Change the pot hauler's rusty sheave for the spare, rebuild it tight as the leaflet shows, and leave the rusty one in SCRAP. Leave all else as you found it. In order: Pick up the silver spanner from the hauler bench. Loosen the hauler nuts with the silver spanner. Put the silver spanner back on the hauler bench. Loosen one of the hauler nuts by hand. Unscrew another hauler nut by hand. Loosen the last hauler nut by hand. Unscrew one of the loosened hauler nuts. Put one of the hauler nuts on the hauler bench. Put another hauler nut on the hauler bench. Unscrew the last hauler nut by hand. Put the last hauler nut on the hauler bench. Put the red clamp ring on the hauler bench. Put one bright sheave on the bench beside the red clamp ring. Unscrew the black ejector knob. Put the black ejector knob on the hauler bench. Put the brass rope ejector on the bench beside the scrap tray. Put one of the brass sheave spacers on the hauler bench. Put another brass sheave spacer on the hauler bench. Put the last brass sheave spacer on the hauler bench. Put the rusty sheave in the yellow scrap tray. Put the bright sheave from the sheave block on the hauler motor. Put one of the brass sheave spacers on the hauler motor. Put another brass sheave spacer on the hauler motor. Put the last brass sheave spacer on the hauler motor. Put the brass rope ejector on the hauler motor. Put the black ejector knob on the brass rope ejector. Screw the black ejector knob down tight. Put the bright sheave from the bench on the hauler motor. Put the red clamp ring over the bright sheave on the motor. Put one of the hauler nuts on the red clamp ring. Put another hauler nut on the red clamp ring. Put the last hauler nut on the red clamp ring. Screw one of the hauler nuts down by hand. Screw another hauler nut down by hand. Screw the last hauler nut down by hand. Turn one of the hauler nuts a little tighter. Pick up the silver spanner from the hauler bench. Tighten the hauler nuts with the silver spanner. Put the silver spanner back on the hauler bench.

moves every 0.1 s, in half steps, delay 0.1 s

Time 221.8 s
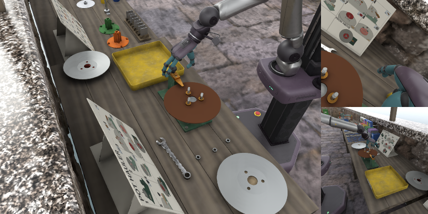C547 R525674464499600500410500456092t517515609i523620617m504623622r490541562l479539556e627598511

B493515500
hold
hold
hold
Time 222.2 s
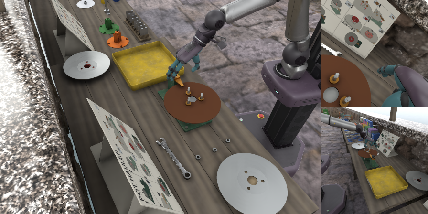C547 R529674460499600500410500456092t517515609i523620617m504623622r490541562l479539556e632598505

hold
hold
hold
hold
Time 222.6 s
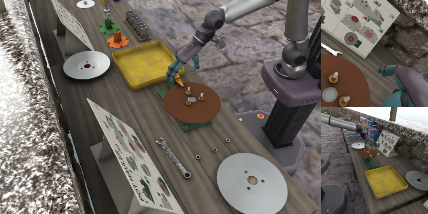C547 R528674460500600500410500456092t517515609i523620617m504623622r490541562l479539556e632598505

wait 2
Rt500497506i500497502m501498501
Rt499489513i501492504m501493502r500500501
Rt498479514i501490505m502487503r500500502l500500502
Rt498478508i501489505m502486503r500499503
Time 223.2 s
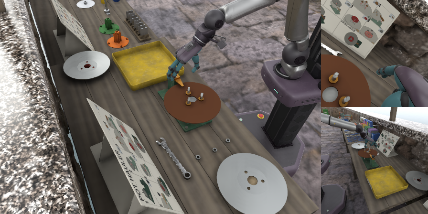C547 R528674460500600500410500456096t516504622i523613621m505616624r490541562l479539557e632598505

Rr500499503
Rt500495499r500500502l500500502
Rt500498499r500500502
Rm500499500
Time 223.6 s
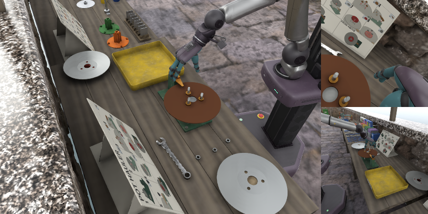C547 R528674460500600500410500456096t515489623i524606624m506607626r490540565l479539559e632598505

R502490502t500512501i500491501m500490500
R502470502500502500500t500515502i500488501m500488500
R499454508500508500500i500487500m500489500
R490450524500520500500i500489500m500489500
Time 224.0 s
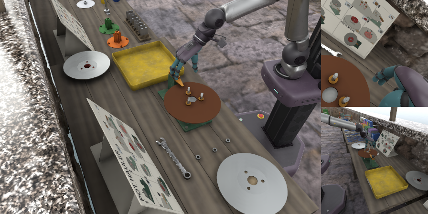C547 R528672460500600500410500456080t515501626i524595626m506597626r490540566l478539560e632598505

R477458545500532500500t500503498i500488500m500488500
R467476567500542500500t500507499i500488500m500488500
R459488582500548500500t500510500i500495500m500489500
R455496593500550500500t500510500i500495500m500495500
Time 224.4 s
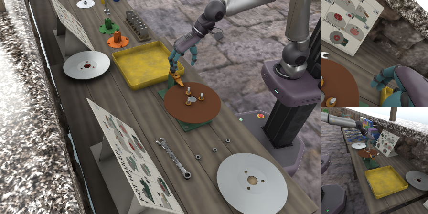C547 R524666468500600500403500475055t515510624i524580625m506581626r490540566l478539560e634597504

R455502591500552500500t500504500m500497500
R459512582500552500500t500503500i500498500
R467528569500550500500t500505499i500497499m500495499r500500499
R480548546500548502500t500501500i500500499m500499500r499500500
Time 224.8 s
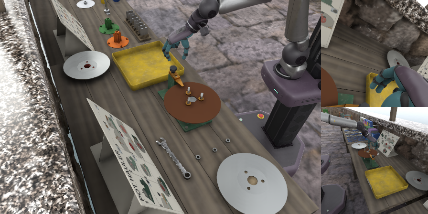C547 R518667480500600500400500499047t515515625i524577625m506578626r490540566l478539560e631598503

R488560526500542502500i500501500
R496560511500534502500t500499500
R499548504500522500500m500501500
R501530504
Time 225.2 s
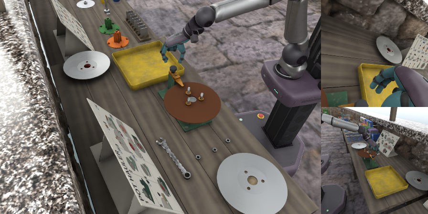C547 R516675484500600500402500521046t515517624i524578625m506577626r490540566l478539560e628600499

hold
R502504502500502500500
hold
hold
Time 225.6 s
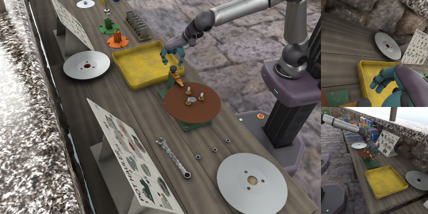C547 R516678485500600500403500524046t515517624i524578625m506577625r490540566l478539560e627600497

hold
R502502502500492500500
R502504502500482500500
R503506504500470500500
R503508504500462500500
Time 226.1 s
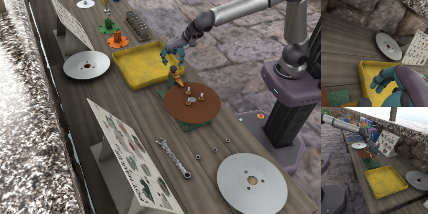C547 R516679484500600500402500521046t515517624i524578625m506577625r490540566l478539560e627600498

R502508502500458502500
R502510502500458502500
R502514502500466502500
R502522502500476500500
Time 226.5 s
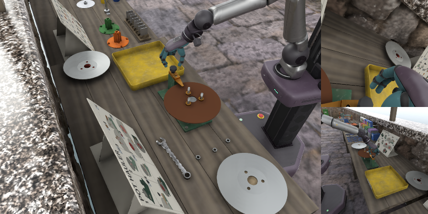C547 R516680485500600500400500498046t515517624i524578625m506577625r490540566l478539560e626600504

R502528502
R502532502
R502524500
hold
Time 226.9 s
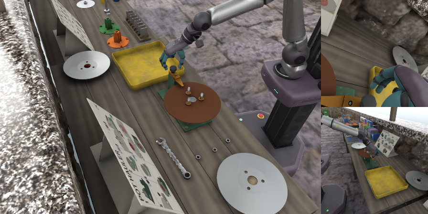C547 R516684485500600500400500490046t515517624i524578625m506577625r490540566l478539560e625601506

hold
hold
hold
Rt500512500i500488500m500488500
R502498502
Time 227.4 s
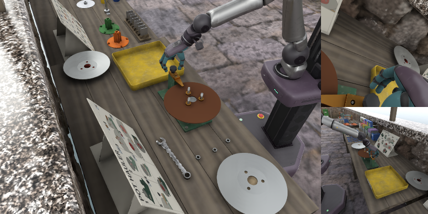C547 R516686485500600500401500490046t515517624i524578625m506577625r490540566l478539560e624601505

Rt500511500i500488500m500487500
Rt500504499i500500499m500499499
Rt502523493i498493497m499492495r500501498l501500498
Rt505541482i497484494m499483491r501500497
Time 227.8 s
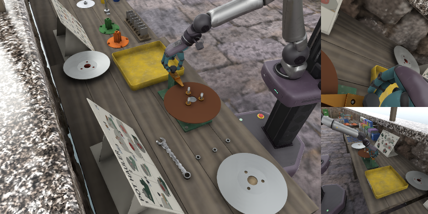C547 R516686485500600500401500490028t515523625i524566625m506566626r490540566l478539560e625601505

Rt506548475i497479492m499479489l501500497
Rt506546476i498479492r500500497
Rt506547475i497476491m499476489r500500497l500500498
Rr500500497l500500498
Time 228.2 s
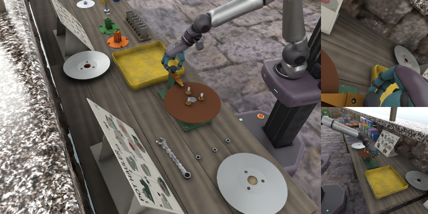C547 R517686485500600500401500490024t515526624i523566624m505566624r490540563l479539557e625601505

Rr500500497l500500498
Rt505547474i498475490m506482491r500500497l500501498
hold
Rr500501498l500501498
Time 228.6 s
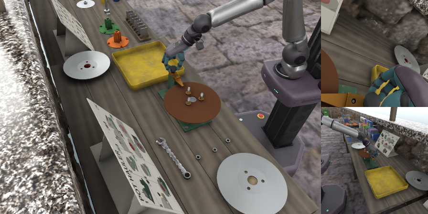C547 R517686485500600500400500490022t517527624i524566625m502562624r491540559l479540554e625601506

hold
hold
R498498498500492500500t504548474r499501499l500501499
R495498497500482500500
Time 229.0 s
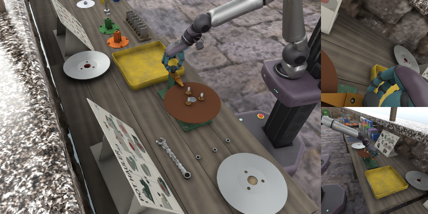C547 R517686485500600500400500490023t516526624i526565625m504563624r491541557l478541552e625601506

R495498497498470500500
R495498495498462500500r500502499l500500499
R495498495498456502500
R495498495498452502500
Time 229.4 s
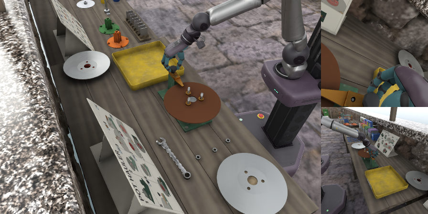C547 R517686485501600500402501478023t515526624i526565624m504563624r490542556l478542551e623601509

R495498497498448502500
R495498497498448500500
R495498497498446500500
R495498497498448500500
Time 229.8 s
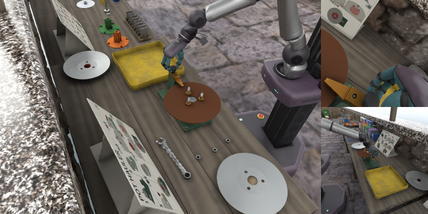C547 R517686485500600501411501454023t514526624i526564624m504563624r490543556l478542551e620604518

R495496497498448502500
R497496496498448502500
R497496496498448502500
R497496496498448500500
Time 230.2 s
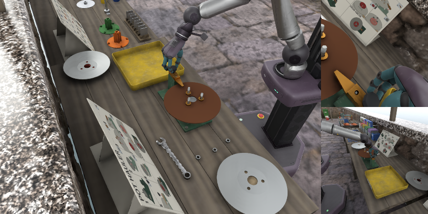C547 R516686485500600501427501432023t515526624i526564624m504563624r490543556l478542551e616608526

R497496496498450500500
R497496496498454500500i494476490
R497498496498462502500
R497498496498470502500
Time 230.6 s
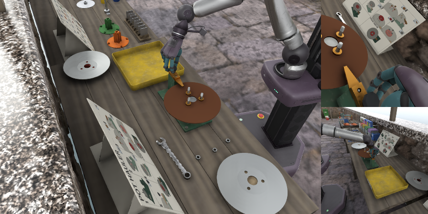C547 R516686485500600500447500415023t515526624i525565625m504563624r490543556l478542551e611613531

hold
hold
R497498496500496500500
hold
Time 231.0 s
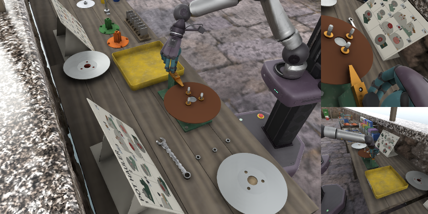C547 R516686485500600500459500409023t516526624i523566625m504563624r490543556l478542551e608616533

hold
Rt503549473i497474489m501482491
R502498500500500500500
hold
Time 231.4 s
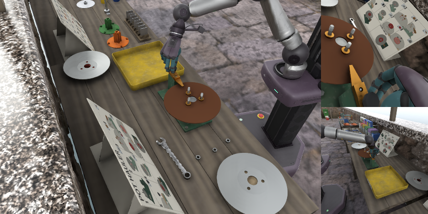C547 R517686485500600500459500409023t515526624i523565625m503563624r490543556l478542551e608616533

hold
hold
R502498500m502480491
hold
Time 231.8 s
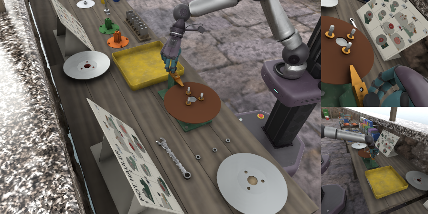C547 R517686485501600500459500409023t514526624i523565625m502563624r490543556l478542551e608616533

hold
Rt505548474m503479490
Rt505547475i497475489m504479489
Rt501525492i498488496m505490496
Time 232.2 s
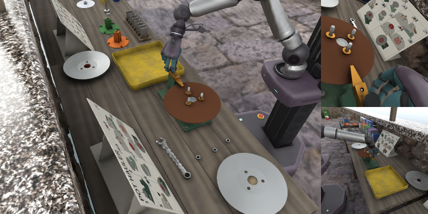C547 R517686485501600500459500409022t513526624i523565625m499562624r490543556l478542551e608616533

Rt501500500i499500500m500501500
Rt502498500i499503500m495500500
Rt502497500i499505500m497503500
Rt502490499i500512500m499512500r500499502l500499502
